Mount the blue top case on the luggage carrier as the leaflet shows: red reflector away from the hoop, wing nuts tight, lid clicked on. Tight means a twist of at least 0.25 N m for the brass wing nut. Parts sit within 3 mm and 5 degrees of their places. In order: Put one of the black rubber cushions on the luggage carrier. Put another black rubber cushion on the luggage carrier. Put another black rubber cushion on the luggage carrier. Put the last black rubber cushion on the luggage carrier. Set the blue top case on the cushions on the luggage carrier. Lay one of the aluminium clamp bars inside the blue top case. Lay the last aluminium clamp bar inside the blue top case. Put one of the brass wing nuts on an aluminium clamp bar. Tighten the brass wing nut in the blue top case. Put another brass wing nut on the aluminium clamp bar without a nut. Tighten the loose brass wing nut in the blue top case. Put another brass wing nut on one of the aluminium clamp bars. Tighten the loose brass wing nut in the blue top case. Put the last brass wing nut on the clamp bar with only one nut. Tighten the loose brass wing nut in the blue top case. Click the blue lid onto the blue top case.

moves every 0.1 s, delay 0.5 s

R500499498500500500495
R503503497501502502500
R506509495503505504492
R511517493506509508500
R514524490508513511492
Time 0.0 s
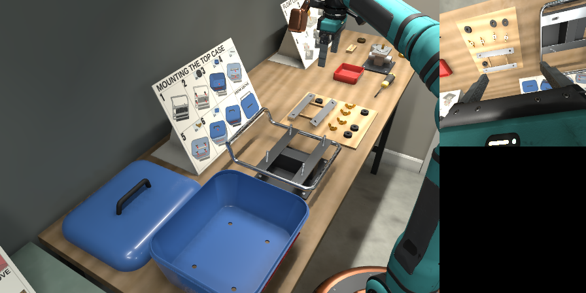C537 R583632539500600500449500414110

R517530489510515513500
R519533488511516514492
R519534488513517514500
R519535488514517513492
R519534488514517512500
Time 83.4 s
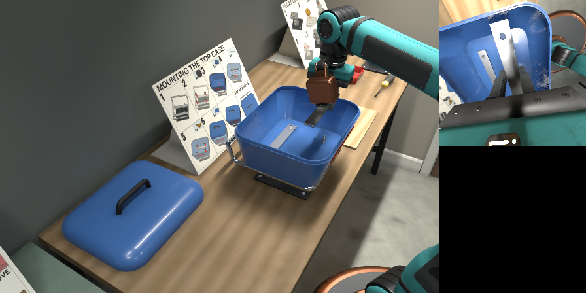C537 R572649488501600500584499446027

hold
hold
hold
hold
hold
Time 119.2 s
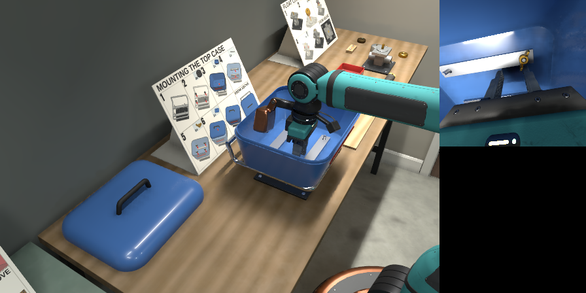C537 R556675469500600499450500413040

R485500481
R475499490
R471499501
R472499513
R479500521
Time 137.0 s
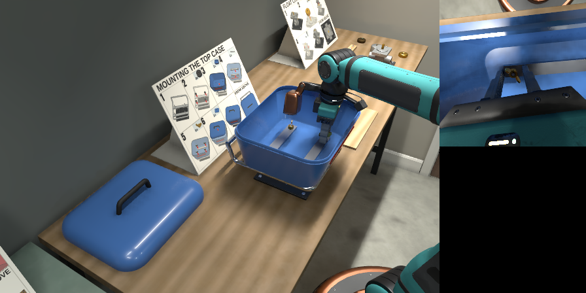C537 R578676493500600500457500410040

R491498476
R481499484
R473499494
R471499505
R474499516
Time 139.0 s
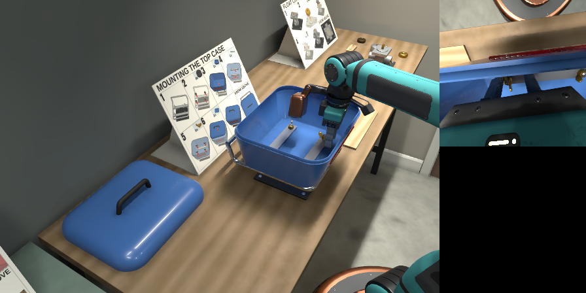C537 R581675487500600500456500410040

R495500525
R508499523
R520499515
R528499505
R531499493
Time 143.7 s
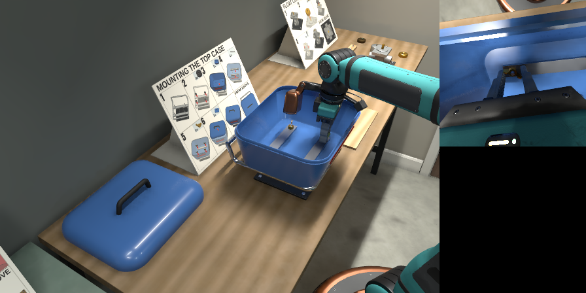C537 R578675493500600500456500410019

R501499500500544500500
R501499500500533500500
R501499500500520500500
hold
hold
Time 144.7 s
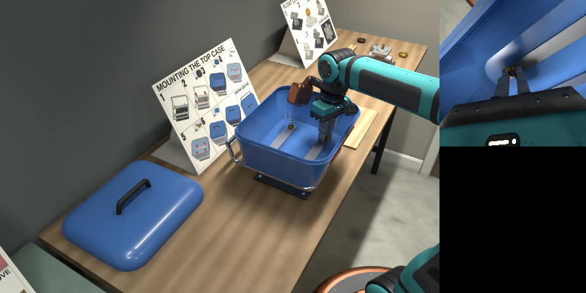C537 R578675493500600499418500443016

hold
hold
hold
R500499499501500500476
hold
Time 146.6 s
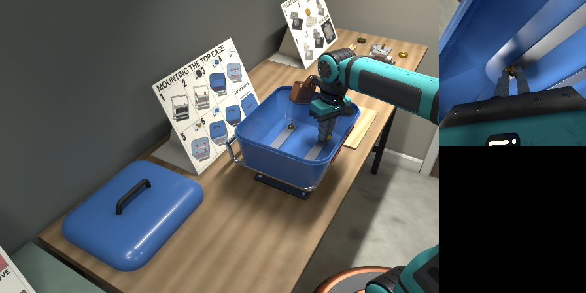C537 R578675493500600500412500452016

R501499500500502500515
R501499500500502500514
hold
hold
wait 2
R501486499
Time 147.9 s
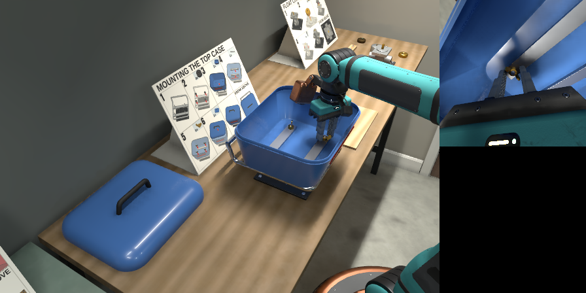C537 R578675493500600500411500455030

R528464549
R533481558
R535494562
R535508562
R534519560
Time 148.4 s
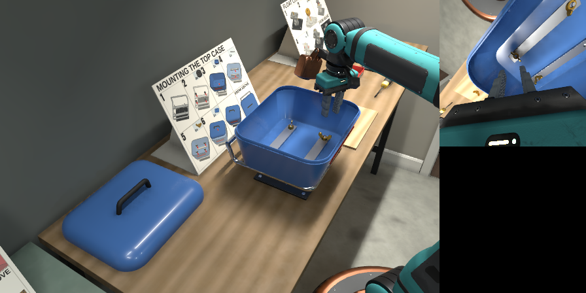C537 R581651499500600500411500455030

R533529558
R532536555
R530541552501499500500
R528545549
R527548547
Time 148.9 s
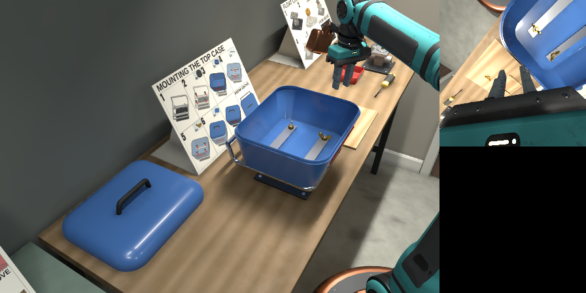C537 R591645519500600500411500455030

R526550546
R525552544
R524551541
R518546531
R513538520
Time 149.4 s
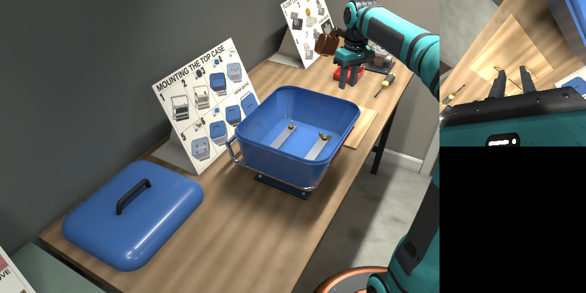C537 R603659541499600500411499454030

R506525509
hold
hold
hold
hold
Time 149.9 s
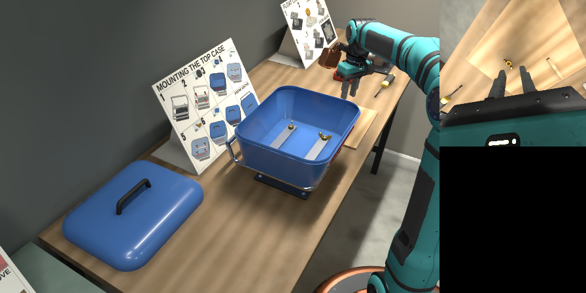C537 R613679558500600500411499454030

hold
hold
hold
R500498498
hold
hold
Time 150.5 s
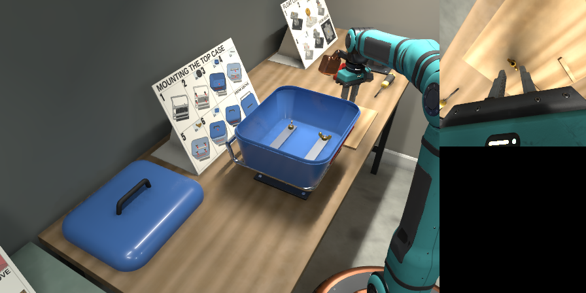C537 R614685561500600500411500454030

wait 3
R500507499
R500515499
R500525499
R501529499
R501526499500499500500
R501520499
R500511499
hold
hold
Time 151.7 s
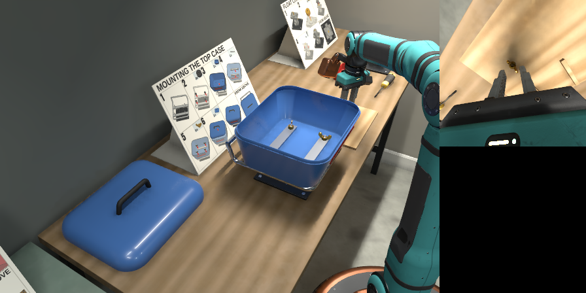C537 R614690561500600500411500454030

hold
hold
R501499499500500500478
hold
hold
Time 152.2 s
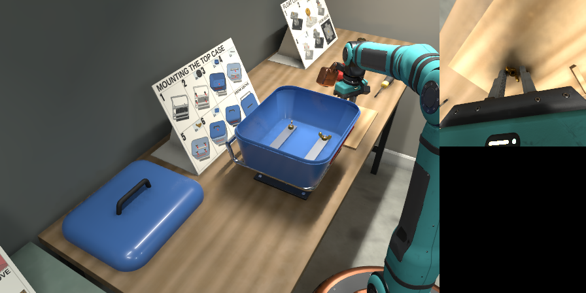C537 R614697561500600500412500453030

hold
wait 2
R498486496500501500500
R494472493500502500500
R487455485500506500500
R480446477500511500500
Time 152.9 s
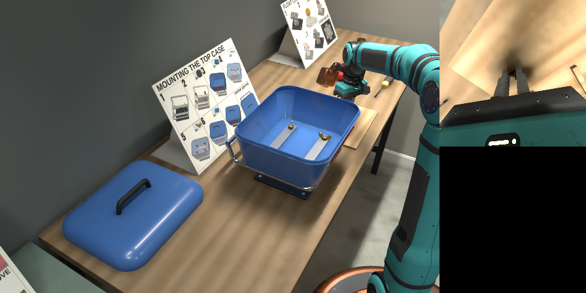C537 R614697561500600500412500453015

R473442471500515500500
R470441467500517500500
R468442465500518500500
R467444463500518500500
R466445462500518500500
R465447461500518501500
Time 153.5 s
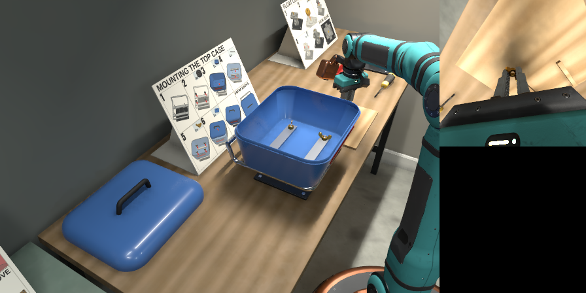C537 R610685556500600500408500460015

R464449459500517501500
R461453458499517501500
R458462454499517500500
R455473451499518500500
R453487448500518500500
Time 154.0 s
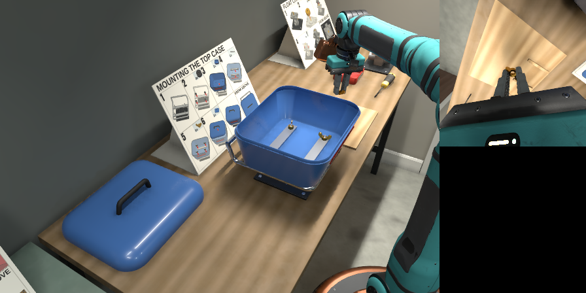C537 R598665544501600500402501481015

R451498446500518501500
R450506446500518501500
R450511446500517501500
R450514446500517501500
R451515446499517501500
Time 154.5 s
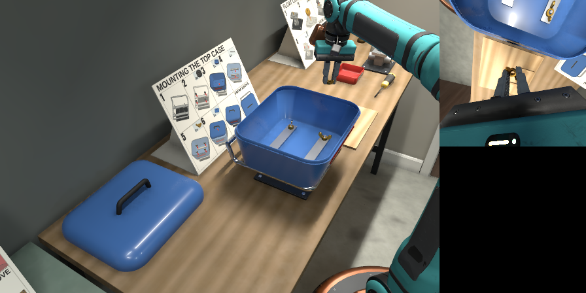C537 R581647526501600500400501507015

R451516446499518501500
R451517447499518501500
R451519448500518501500
R452522449500517501500
R455528451500516501500
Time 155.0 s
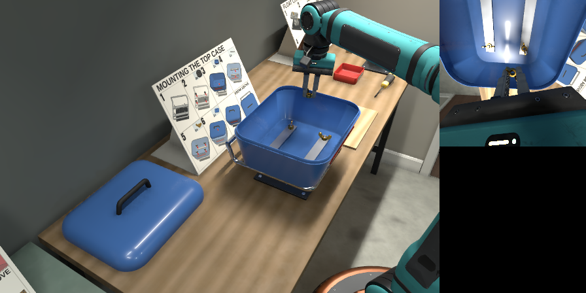C537 R562650505501600501405500531015

R460535455499514501500
R471537468499510501500
R483535481
R494525492
hold
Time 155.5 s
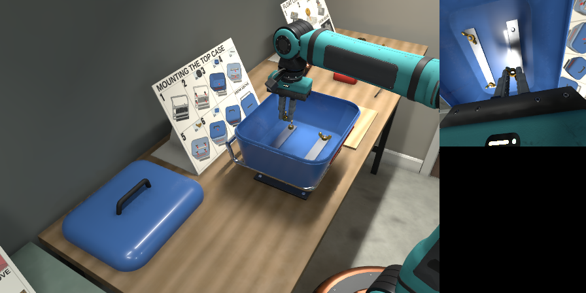C537 R544656486500600501414500551015

hold
hold
hold
hold
hold
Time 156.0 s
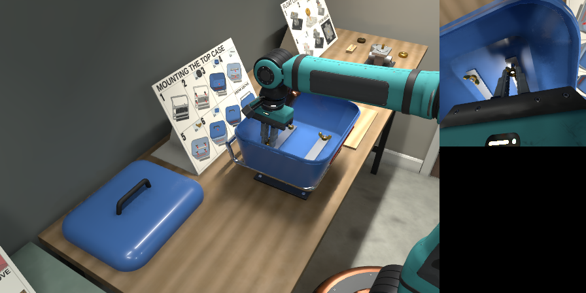C537 R533669474500600500422500562015

R500499500
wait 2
R501504500
R501509500
R501513500
R501513500
R501509500
hold
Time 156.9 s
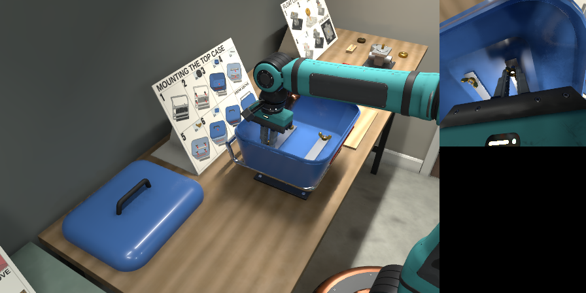C537 R533671474500600500422500562015

hold
hold
R500502500500500500525
hold
hold
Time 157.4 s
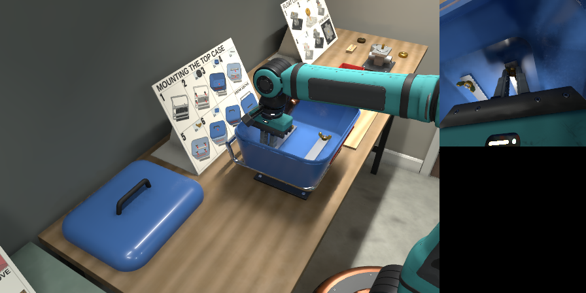C537 R533675474500600500422500562015

hold
R507498502
R517497505
R526497505
R529497500
R525498491
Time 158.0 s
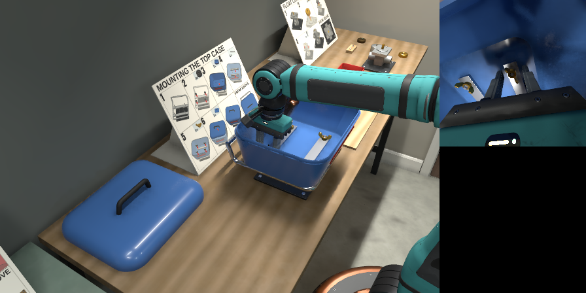C537 R533676474500600500422500562040

R517499481
R506499474
R495499470
R484499474
R476499481
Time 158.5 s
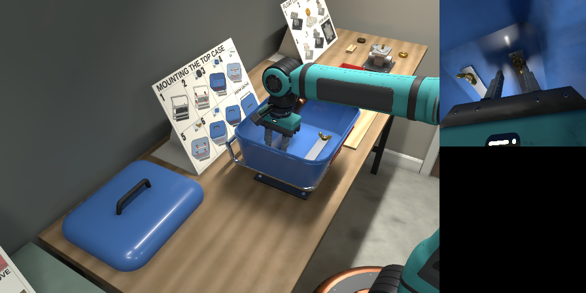C537 R540675476499600500422500562040

R473499492
R475499505
R484499517
R495499526
R507499528
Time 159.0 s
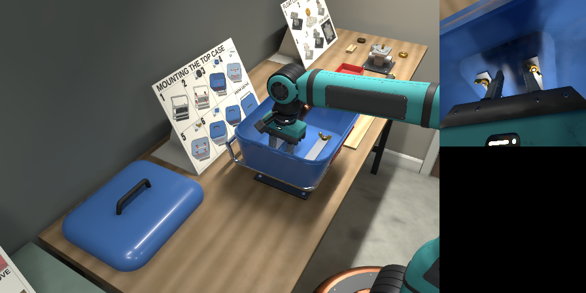C537 R540675467500600500422500562040

R518499526
R525499517
R529499506
R525499493
R518499482
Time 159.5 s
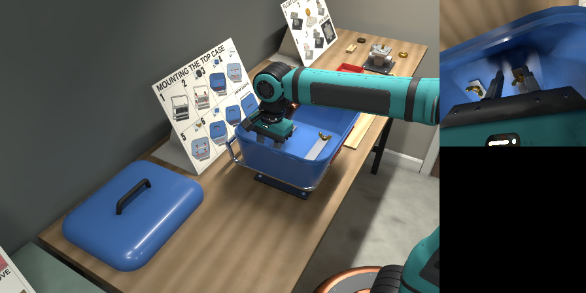C537 R533675470500600500422500562040

R506499474
R494499470
R483499473
R476499481
R474499493
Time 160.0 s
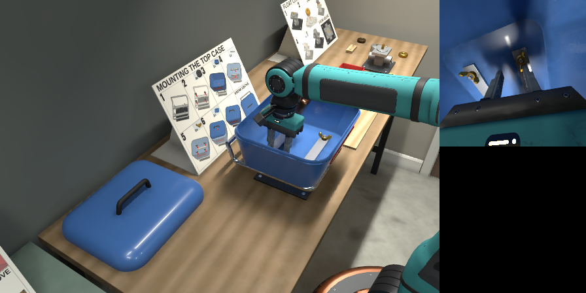C537 R542675475499600499422500562041

R476499506
R484499517
R494499525
R507499527
R519499525
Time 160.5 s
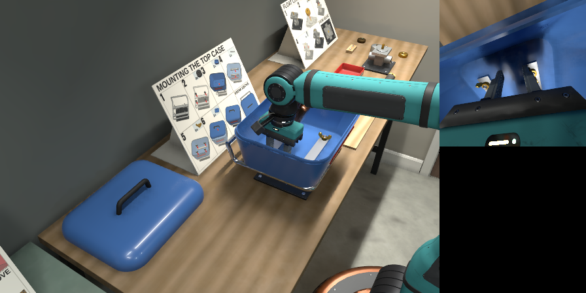C537 R538675466500600500422500562040

R526499518
R529499507
R525499493
R517499481
R506499474
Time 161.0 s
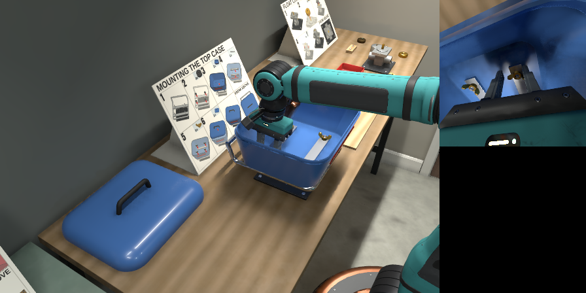C537 R534675472500600499422500562040

R494499470
R484499474
R476499481
R474499493
R476499505
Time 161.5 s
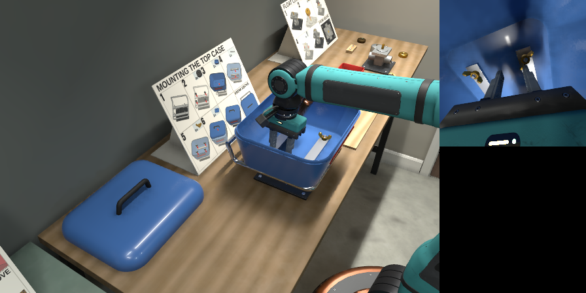C537 R543675473499600500422500562041

R484499517
R495499525
R507499528
R518499526
R525499518
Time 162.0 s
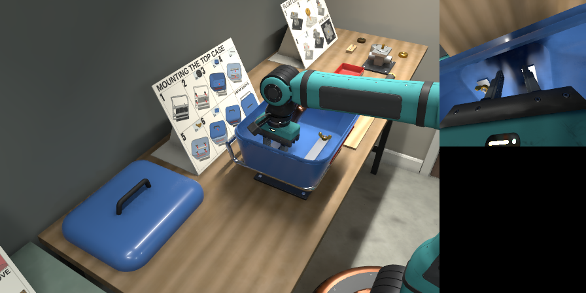C537 R535675466500600500422500562039

R528499506
R525499492
R518499481
R507499474
R494499470
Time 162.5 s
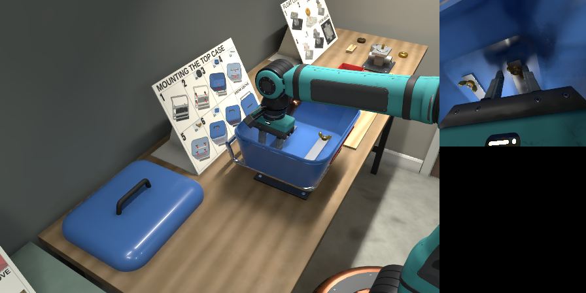C537 R537675475500600499422500562040

R483499474
R475499481
R473499493
R476499505
R484499517
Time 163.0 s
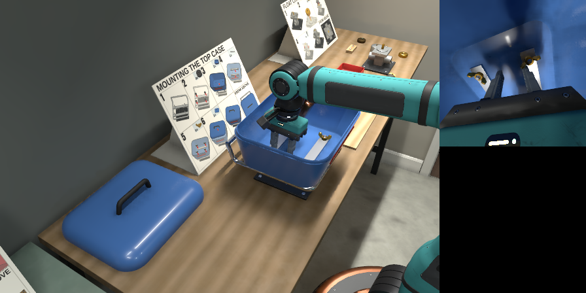C537 R543675471499600500422500562040

R493500527
R499500528
R502500520
hold
hold
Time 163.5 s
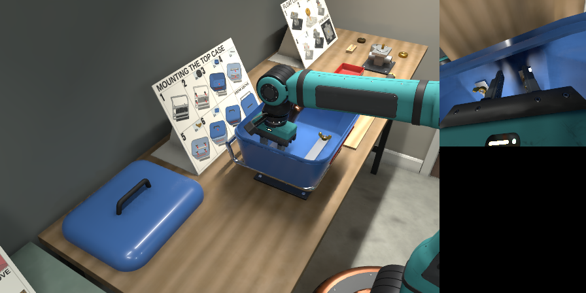C537 R533675467500600500422500562040

hold
hold
R501499500500500500466
hold
hold
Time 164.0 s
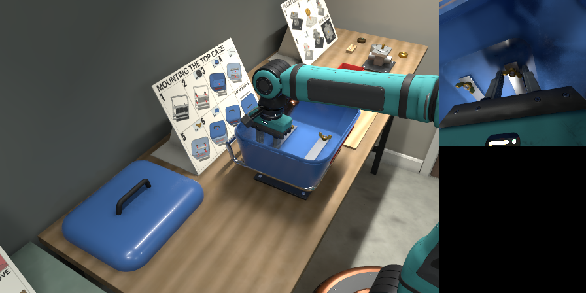C537 R533675474500600499422500562040

R500499500
hold
hold
R500499500501503500500
R500499500501514500500
R500499500501528500500
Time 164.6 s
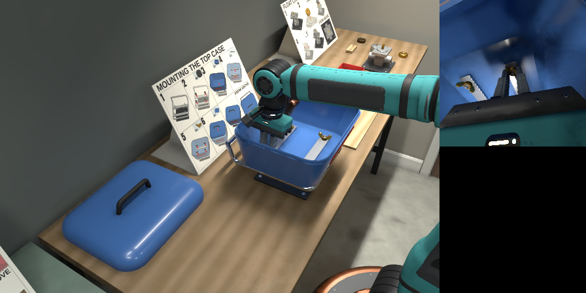C537 R533675474500600499421500562015

R500499500500538500500
R500499500500543500500
R500499500500545500500
R500499500500544500500
R500499500500533500500
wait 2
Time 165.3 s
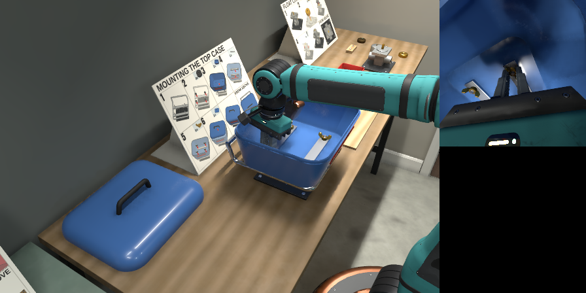C537 R533675474500600500437500578015

hold
hold
hold
R500499500501502500514
hold
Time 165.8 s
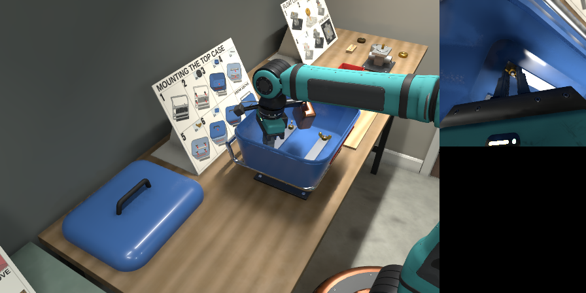C537 R533675474500600499482501598016

hold
hold
hold
hold
R500485500
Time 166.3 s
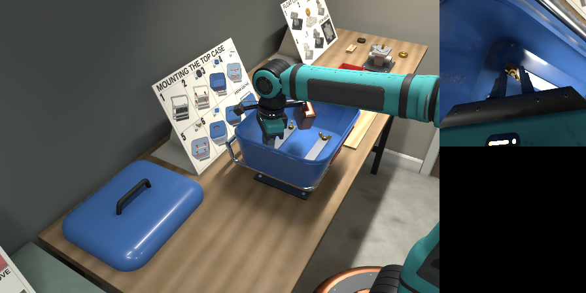C537 R533675474500600500483500599030

R499470499
R496450497503496501500
R491438494507493502500
R481433490512488503500
R471436485515485504500
R458451479516483505500
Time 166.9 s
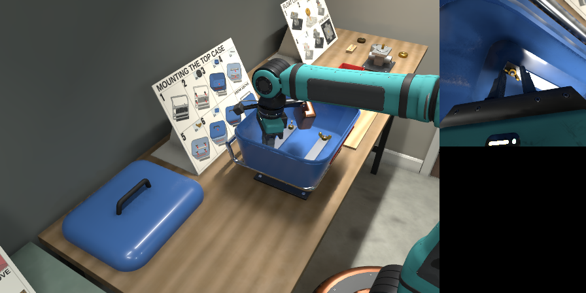C537 R533674474500600500484500599030

R447467473517482506500
R439488469517482507500
R434503467517482508500
R434516467516482509500
R434522467515482510500
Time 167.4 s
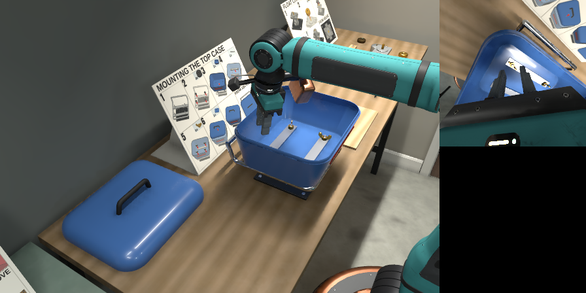C537 R527650471497599512472487595030

R435527467515482511500
R435528467515481512500
R435530467514481513500
R435530468514481514500
R435531468513481514500
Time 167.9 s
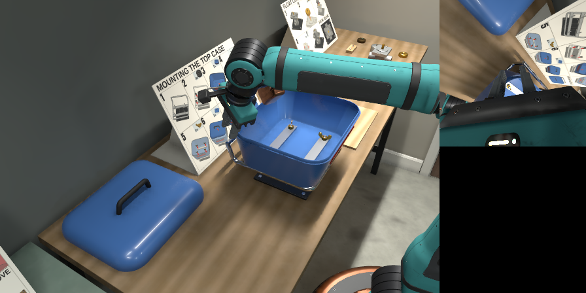C537 R500649459481592533452461579030

R436531469512481515503
R436533470512481515500
R438533473510482515495
R447530481508486512500
R459525490505491508500
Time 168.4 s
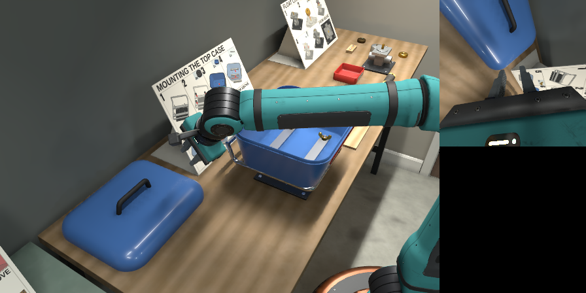C537 R477659447460581542443442558030

R476517497502495504505
hold
R497503501500499501500
hold
hold
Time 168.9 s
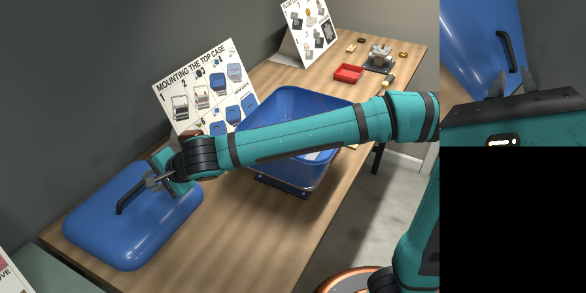C537 R453671437437566541445425536033

R501499500
hold
hold
hold
hold
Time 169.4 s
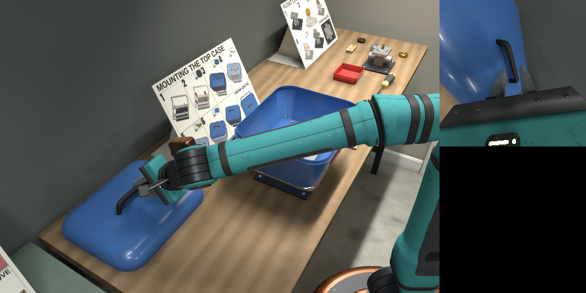C537 R448675437434564540446423533028

R502498501
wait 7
R496504504
R490510508
R484516512
R480519513
R483517512
R486513509
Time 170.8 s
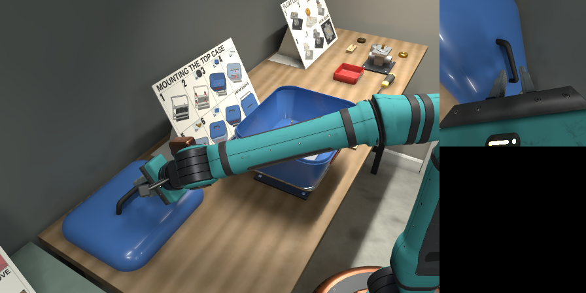C537 R448674437434564540446423533028

hold
R497502503
hold
hold
R501499501500500500472
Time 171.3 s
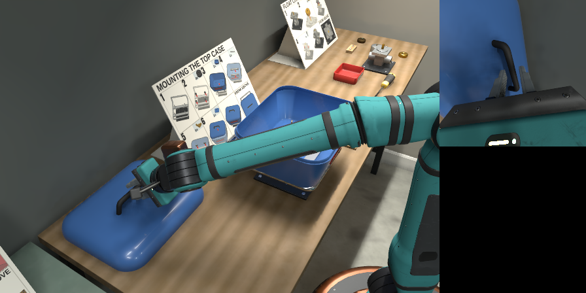C537 R442681441434564540445423533028

hold
hold
hold
hold
hold
R504486498
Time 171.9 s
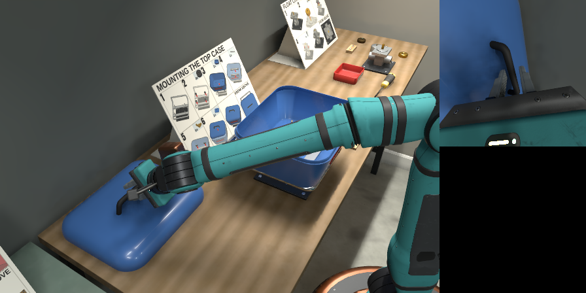C537 R440682442434564540446423533020

R507471496
R509451495
R509436495
R507428497
R505425498
R504424499
R503424499
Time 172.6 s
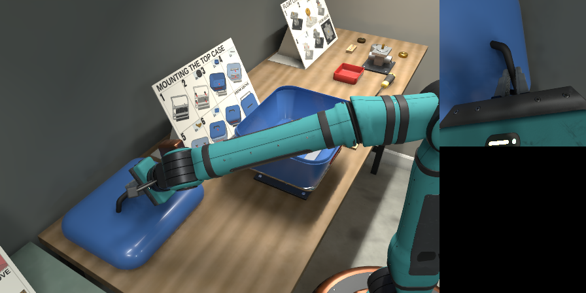C537 R441677441434564540445423533014

R504425500
R506425501
R513427504
R522430508
R534437513
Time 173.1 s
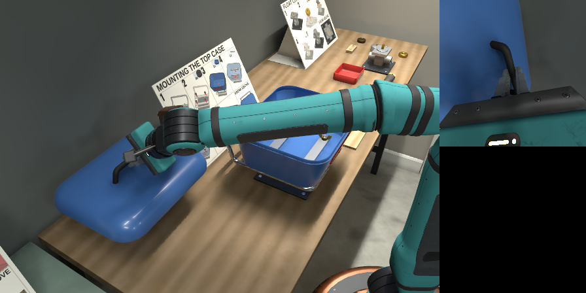C537 R443651440435564540445423533014

R545445518
R555459522500501501500
R562470524
R566483526
R568491526
